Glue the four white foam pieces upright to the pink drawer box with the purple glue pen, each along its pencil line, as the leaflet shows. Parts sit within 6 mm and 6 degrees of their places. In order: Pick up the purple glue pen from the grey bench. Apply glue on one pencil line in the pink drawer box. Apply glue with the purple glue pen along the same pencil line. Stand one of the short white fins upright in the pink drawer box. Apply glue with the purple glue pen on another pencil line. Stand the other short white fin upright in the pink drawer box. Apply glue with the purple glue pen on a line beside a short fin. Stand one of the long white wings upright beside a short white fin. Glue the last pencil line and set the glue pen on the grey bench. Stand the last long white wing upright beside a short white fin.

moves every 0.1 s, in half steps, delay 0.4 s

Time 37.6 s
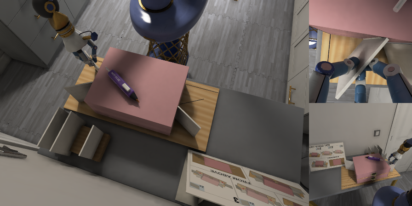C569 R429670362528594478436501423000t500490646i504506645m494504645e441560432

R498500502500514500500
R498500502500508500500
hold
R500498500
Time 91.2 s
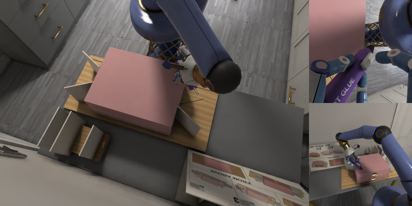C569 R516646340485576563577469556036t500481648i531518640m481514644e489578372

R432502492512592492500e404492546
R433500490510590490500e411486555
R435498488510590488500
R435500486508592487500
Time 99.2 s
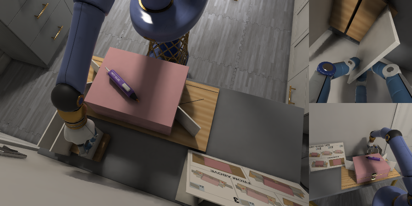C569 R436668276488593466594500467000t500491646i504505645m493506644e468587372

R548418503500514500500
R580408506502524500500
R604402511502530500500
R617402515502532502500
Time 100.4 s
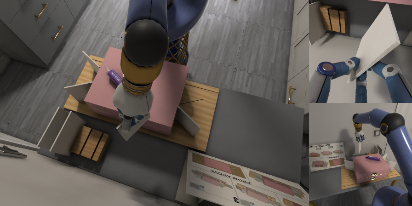C569 R486624290473593475570501428000t500491646i504505645m494505644e502561386

R626526578502530500500
R614550576502530500500
R592582565504528501500
R566608553504528499500
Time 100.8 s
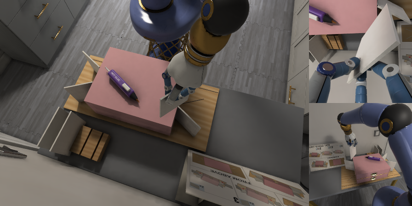C569 R515622307468593482552502415000t500491646i504505645m494505644e515556397

R536618537502524498500
R513614527500520498500
R498598520500514498500i478480480
R489580514500508498500
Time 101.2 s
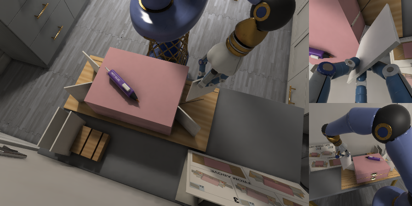C569 R535639321465593491533503406000t500491646i504505645m494505644e525559398

R486556510
R487536506
R491518504500500500500
hold
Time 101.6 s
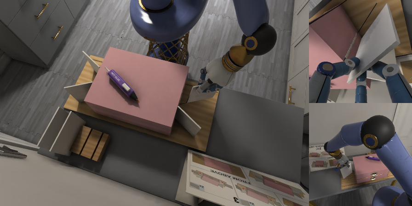C569 R535662326464593495521503402000t500491646i504505646m494505644e529564394

R500500500
hold
R498500500
R491508504500502498500i479479480
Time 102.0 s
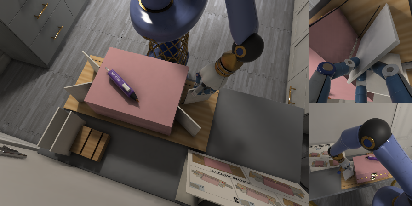C569 R534666327464593495521503402000t500491646i504505646m494505644e530565394

R482516507499504496500
R480516509499504496500
R482512509
R485508505
R487504504
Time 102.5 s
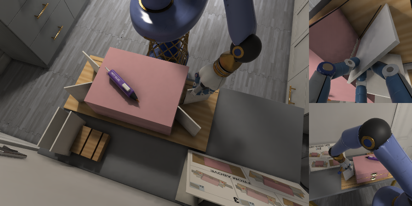C569 R532668327465594495520503402000t500491646i504505646m494505644e529564393

R491500503
hold
hold
hold
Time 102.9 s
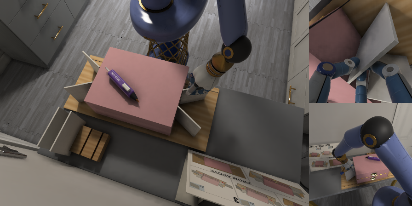C569 R529670328466594495519502402000t500491646i505505646m494505644e527563394

hold
hold
hold
hold
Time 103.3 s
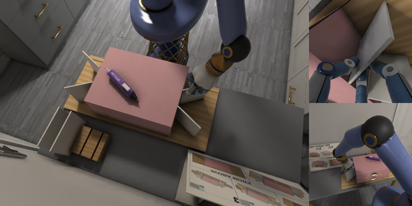C569 R529670329467594495519502402000t500490646i505505646m495506644e527563394

hold
hold
hold
Rt499524484
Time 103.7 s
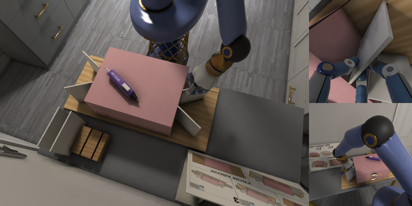C569 R529670329467594495519502402000t500490646i505505646m495506644e527563394

hold
R494500499500504500500
R494500497500508500500
R494500497500508500500
Rt499524484i474484477
Rt499525484
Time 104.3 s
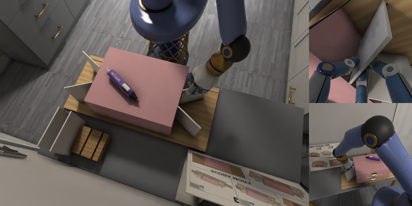C569 R529670329467594495519502402000t500490646i505504646m495506644e527563394

Rt499524484
Rt499524484
Rt499524484
Rt499524484
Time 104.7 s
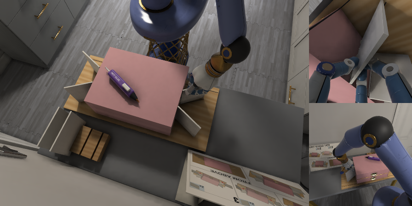C569 R529670329467594497515502401000t500490646i505504646m495506644e527564393

R496500499500498502500t499524484
R496500501500494502500t499524484
R496500501500492500500t499524484
Rt499524484m521485482
Rt499524485
Rt499524485
Rt499524485
hold
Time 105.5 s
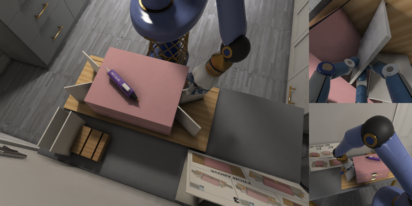C569 R529670329467594495519502402000t500490646i505505646m495506644e527563394

Rt499524484
Rt499524484
Rt499524484
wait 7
Rt499524485
hold
Rt499524484
Rt499524484
Rt499524484
R498500500502498502500
R500500500502494500500
R502500500500494500500t499524485
Rt499524485
Rt499524485
hold
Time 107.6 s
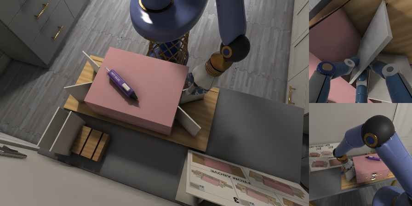C569 R529670329467594495521502402000t500490646i505505646m495505644e527563394

Rt499524484
Rt499524484
Rt499524484
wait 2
R502500498
hold
Rt499524484i475484478
Rt499524484
Rt499524484
Rt499524484
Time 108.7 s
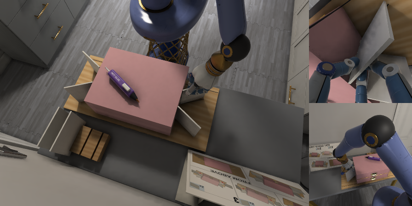C569 R529670329467594494522502403000t500490646i505505646m494505644e527563394

Rt499524484
Rt499524484
Rt499524484
Rt499524484
Rt499519489i480487484m517489487
Rt500507497i493495496m506496497
R502498498t500499500i501500500m499500500
Rt500499500i501501500m499501500
R502494500t500499499i501501499m499501499
R504478501t500499499i501501499m499501499
R504460499t500496499i506503500m495502500
R503446496t500489500i512506501m489505502
R496440497496502497500t500483499i517508501m483508502e487476526
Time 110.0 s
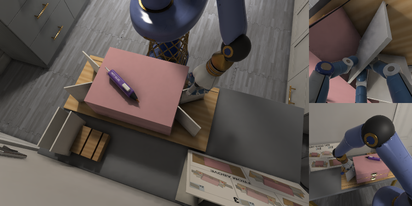C569 R529669328467594494522502403005t500487647i507506646m492507644e527563394

R469448501486506485500t500482500i518509501m481510502e466458541
R438460503476508473500t500489500m487507501
R406468505468512462500
R387474508464516451500i503502500m498501500
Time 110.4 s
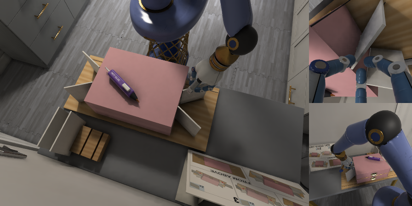C569 R529657328469595492522499402034t500473646i520512646m480513646e525559398

R387478508467516449500
R393480507470514452500
R399482510474514453500
R398482514476512451500
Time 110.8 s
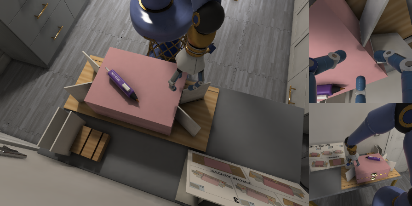C569 R512652328492596474510475404053t500465646i529517647m470518647e507546412

R400482514477510449500
R397482516475510445500
R397486518476510441500
R410500514480506443500
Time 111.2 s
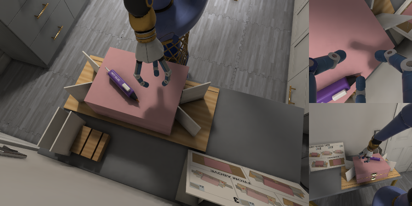C569 R490647330522586454487456411054t500465646i530518647m470518646e491543421

R429514509484502452500
R452520508488502463500e434542449
R470518507492500474500
R489510502496500487500
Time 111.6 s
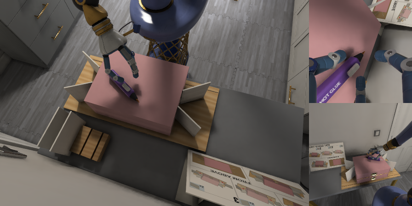C569 R470644334548563439462453421054t500465646i530518647m470518646e476547415

R498504500499500496500
hold
hold
hold
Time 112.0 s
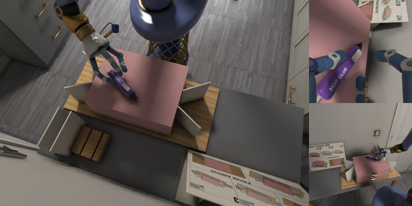C569 R462647335558549435452456424054t500465646i530518647m470518646e466553408

hold
hold
R502500500
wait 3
R506512491
R513526482500498500500
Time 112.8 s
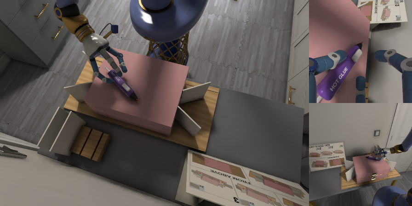C569 R463647335559549435452456424054t500465646i530518647m470518646e466554407

R516534481
R515534484
R512530488
R510526492
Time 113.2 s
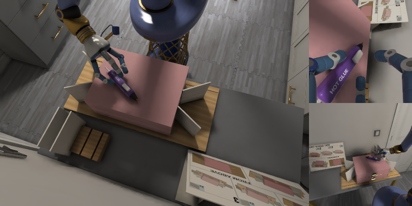C569 R464650333559548436453456424054t500465646i530518647m470518646e465555405

R505514495
hold
R500500502
hold
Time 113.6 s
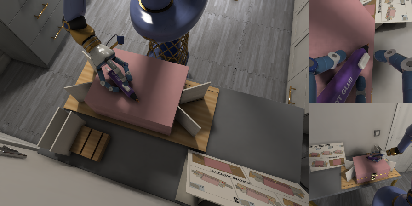C569 R467657330559548436453456423054t500465646i530518647m470518646e463559401

R500500500t500509500m508495500
Rt500508503m506496502
Rt500514499m513492496
Rt500517497m513492495
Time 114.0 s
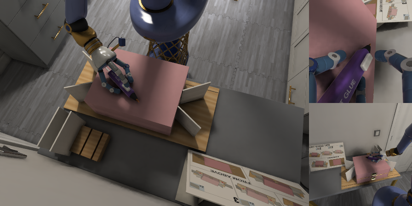C569 R467658330559549436453456424054t500465646i530518647m470518646e462559400

Rt500519494m513492494
Rt500517495m513492494
Rt500517494m512489494
Rt500518493
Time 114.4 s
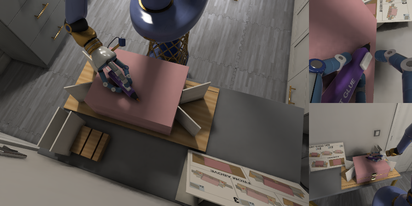C569 R467658330559549436453456424037t500478647i530518647m480512645e463559400

hold
Rm511485493
Rt500514493m512484492
hold
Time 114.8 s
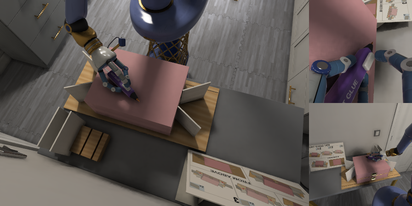C569 R467658330559549436453456424034t500485647i530518647m481518646e463559400

hold
hold
hold
R498498500
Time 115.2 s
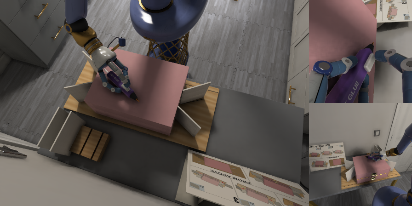C569 R467658330559549436453456424034t500486647i530518647m481519646e463559400

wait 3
R500476502
R497456506
R484454521504498503500
R464462542507496505500
R443476567510494510500
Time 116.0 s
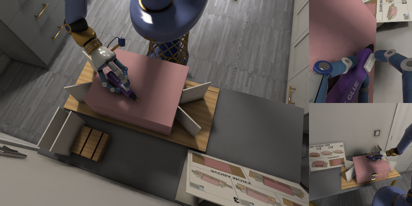C569 R467656330559549436453456423034t500486647i530518647m481519646e463558401

R425490588512492512500
R417496599514490515500
R414498602516488515500
R414500604516490515500
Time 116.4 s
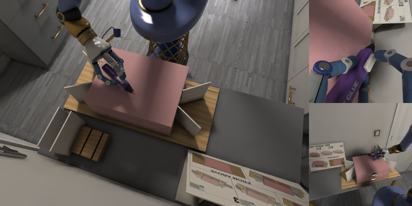C569 R461648336559553438455458421034t500486647i530518647m481519646e466553409

R414502604516490515500
R416504603515490517500
R425510598515488517500
R446530586515488519500
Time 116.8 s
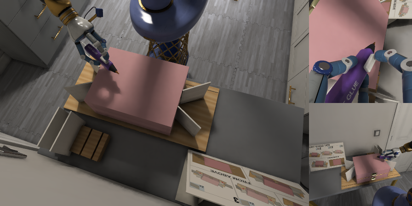C569 R444648358556564448465461415034t500486647i530518647m480519646e463552415

R467556569516488521500e488508490
R491584549516488521500
R507600530516488521500
R516592515513490517500
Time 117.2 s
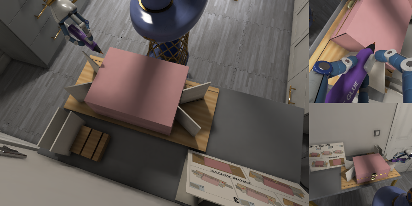C569 R427650380551576459476467409034t500486647i530518647m480519646e458553418

R518572503508494512500
R517552497
R515536497
R508518499
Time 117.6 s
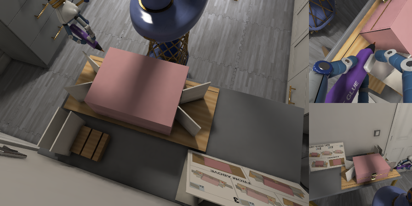C569 R425669389542586472488474404034t500486647i530518647m480519646e455556413

hold
hold
hold
R509504496
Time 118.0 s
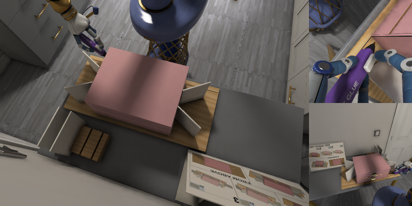C569 R429679389540588474490476403034t500486647i530518647m481519646e452559410

R518508491
R520508489
R516508491
hold
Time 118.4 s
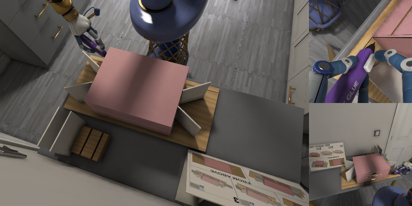C569 R430680389540588474490476403034t500486647i530518647m480519646e453559410

R502500498
hold
hold
Ri491494500
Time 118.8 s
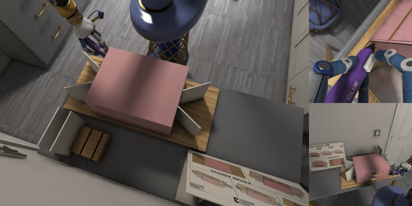C569 R433682387540588474490476403034t500486647i530518647m480519646e453559409

Ri494496502
Ri487492495
Ri486492494
Ri487492494
Ri487492494m511486494
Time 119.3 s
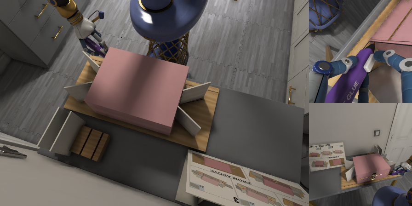C569 R433682387540588474490476403030t500486647i524514648m480519646e453559409

Ri487492493m511487494
Ri488492493
Ri488492492
Ri488492492
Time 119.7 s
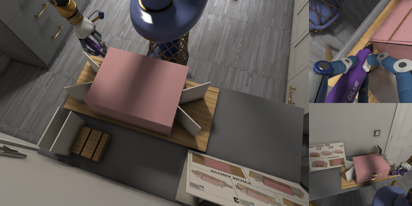C569 R433682387540588474490476403024t500486647i517510644m480518646e453559409

hold
hold
R505486497
R507474495
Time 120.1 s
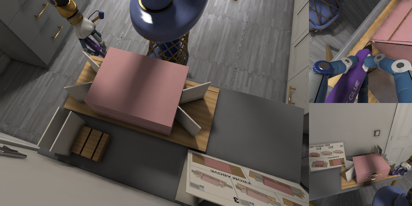C569 R433682387540588474490476403021t500486647i513507642m479518646e453559409

R507466497
R502466500
R500464500
R500464500
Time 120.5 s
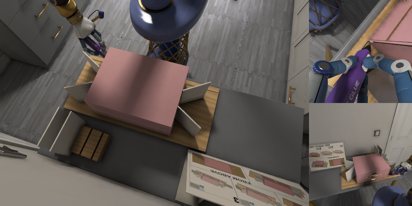C569 R434679386539588474490476403021t500486647i512506641m479518646e455557410

R500464500
R500466500
R500466500
R500466500
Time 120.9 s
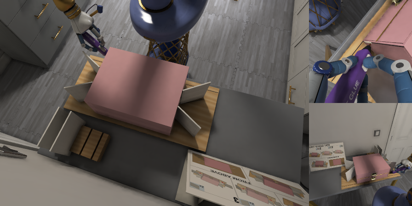C569 R434670386539588474490476403021t500486647i512506641m479518646e460553413

R500466500
R500464500
R500464498
R500466500
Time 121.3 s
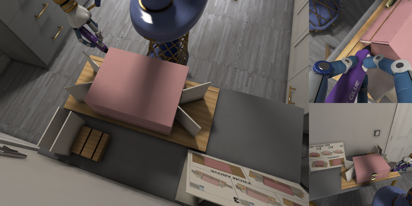C569 R434664386539588474490476403021t500486647i512506641m479518646e464550416

R500468500
R500472500
R500482500
hold
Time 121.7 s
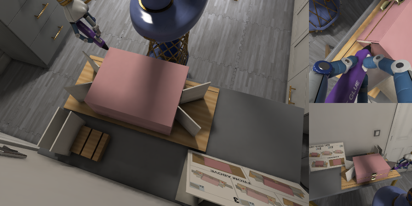C569 R434656386539588474490476403021t500486647i512506641m479518646e468548420

hold
hold
Ri506503499
hold
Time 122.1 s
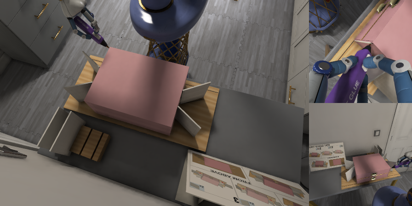C569 R434653386540588474490476403021t500486647i512506641m479518646e470546421

Ri506504499
Ri506503498
Ri506503498
Ri507504499
Ri509505501m511486494
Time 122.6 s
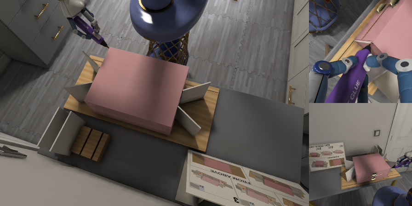C569 R434653386540588474490476403025t500486647i518510640m479518646e470547421

hold
hold
R489482504
R481466505
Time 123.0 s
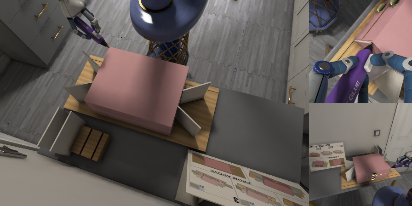C569 R434653386540588474490476403031t500486646i526514639m479519646e470547421

R485462495498502498500
R498468479495504493500
R521484453490508488500
R543498431485510483500
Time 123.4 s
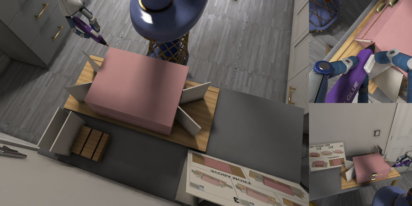C569 R432649387540588474490476403034t500487646i530516640m479519646e470546422

R559506413481512480500
R565508402478514478500e499510473
R569510399476516477500
R569510399476516477500
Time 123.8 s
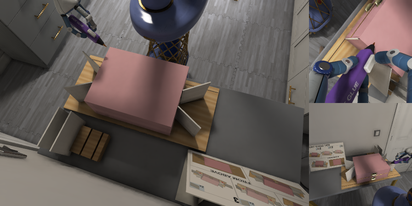C569 R436645377545583467483471406034t500487646i530516640m479519646e470546421

R569512401475516479500
R567514402475516481500
R563514412477514484500
R554514426480512486500
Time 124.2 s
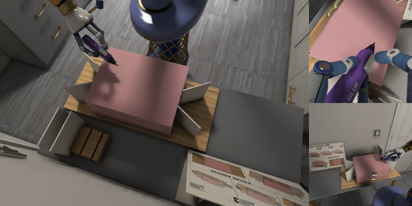C569 R452647352554566447466459415034t500487646i530516640m479519646e470549415

R538524448486510489500
R524536468491506492500
R511538484494504497500
R503534496
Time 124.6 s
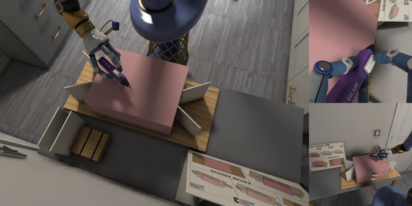C569 R464649335555552434455452425034t500487646i530516640m479519646e468553408

R500520502
hold
hold
hold
